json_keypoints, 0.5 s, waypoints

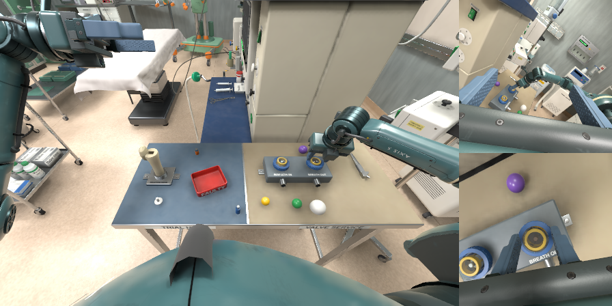R 475 -379 83, 30 -12 -95, -33 -94 1, 46. L 501 90 448, 6 -100 -7, -92 -8 39, 110. Base. Head -9 46. Camera 109 -12 536, 69 -10 -72, -15 -99 0
{"right": {"points": [438.3, -364.8, 196.9, 485.7, -347.9, 83.0, 463.6, -410.7, 83.9]}, "left": {"points": [493.7, 209.2, 456.7, 441.7, 84.2, 473.9, 560.7, 95.3, 422.7]}, "base": [0.0, 0.0, 0.000], "head": [-0.149, 0.803]}

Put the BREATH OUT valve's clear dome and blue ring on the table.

{"right": {"points": [438.5, -363.5, 201.8, 483.9, -352.9, 87.9, 465.6, -404.9, 89.1]}, "left": {"points": [493.7, 209.3, 456.6, 441.7, 84.3, 473.8, 560.7, 95.3, 422.7]}, "base": [-0.1, 0.1, 0.000]}
